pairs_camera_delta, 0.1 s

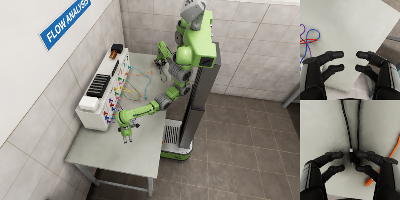R 119 -403 1964, 0 63 78, -99 10 -9, 27, tips 18 -21 131, 18 21 130, -18 20 130, -18 -21 130. L -156 257 1194, 0 62 78, 23 76 -61, 26, tips 18 21 131, 18 -21 130, -18 -21 131, -18 21 131. Base. Camera 1284, 0 -63 -78

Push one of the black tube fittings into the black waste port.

R: position x=-2 y=-15 z=+14 rotation rx=-0.1 ry=+0.2 rz=-0.1 thumb thumb_x=+0 thumb_y=-1 thumb_z=+0 index index_x=+0 index_y=+0 index_z=+0 middle middle_x=+0 middle_y=+1 middle_z=+2 ring ring_x=+0 ring_y=+0 ring_z=+0 | L: position x=+0 y=-1 z=+0 grip=-1 thumb thumb_x=+0 thumb_y=+0 thumb_z=+0 index index_x=+0 index_y=+0 index_z=+0 middle middle_x=+0 middle_y=+0 middle_z=+0 ring ring_x=+0 ring_y=+0 ring_z=+0 | base forward=+0 left=+0 turn_left=+0.0
